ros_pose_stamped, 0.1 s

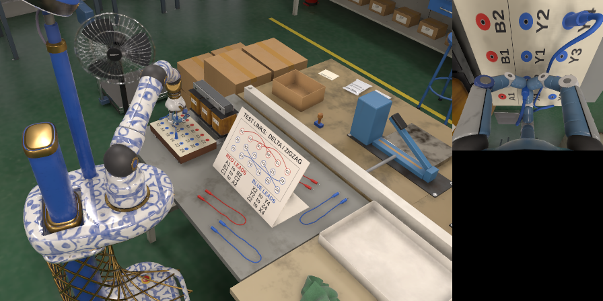R 352 513 69, 2 0 -100, -97 24 -2, 7, tips 0 -11 132, 7 3 130, -12 8 133. Base. Camera 47 -1172 1359, 23 72 -65, 95 -30 1
pose: {position: {x: 0.3515, y: 0.5126, z: 0.0692}, orientation: {x: -0.618, y: 0.786, z: -0.005, w: 0.006}}
gripper: {position: 0.0067}
thumb: {thumb_x: 0.0000, thumb_y: -0.0113, thumb_z: 0.1321}
index: {index_x: 0.0071, index_y: 0.0033, index_z: 0.1303}
middle: {middle_x: -0.0124, middle_y: 0.0082, middle_z: 0.1328}
base: {forward: 0.0000, left: 0.0000, turn_left: 0.000}

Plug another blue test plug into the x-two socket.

pose: {position: {x: 0.3503, y: 0.5121, z: 0.0649}, orientation: {x: -0.618, y: 0.786, z: -0.006, w: 0.006}}
gripper: {position: 0.0000}
thumb: {thumb_x: 0.0000, thumb_y: -0.0058, thumb_z: 0.1291}
index: {index_x: 0.0021, index_y: 0.0013, index_z: 0.1273}
middle: {middle_x: -0.0034, middle_y: 0.0022, middle_z: 0.1268}
